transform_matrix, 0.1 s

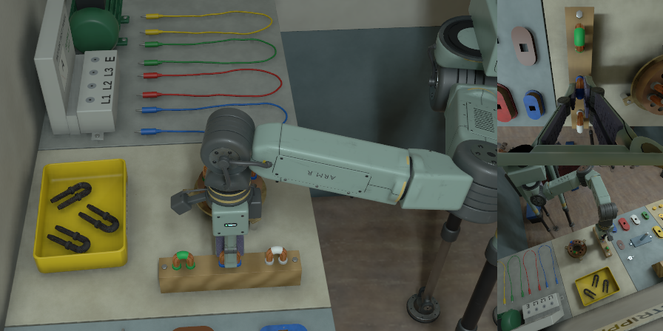R 628 364 71, 0 0 -100, 14 -99 0, 11. Base. Camera 559 1057 977, 4 -70 -71, -100 -7 1
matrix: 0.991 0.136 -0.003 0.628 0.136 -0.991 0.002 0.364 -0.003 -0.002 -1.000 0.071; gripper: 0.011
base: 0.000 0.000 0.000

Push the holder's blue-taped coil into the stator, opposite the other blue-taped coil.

matrix: 0.991 0.136 -0.003 0.628 0.136 -0.991 0.002 0.364 -0.003 -0.003 -1.000 0.077; gripper: 0.000
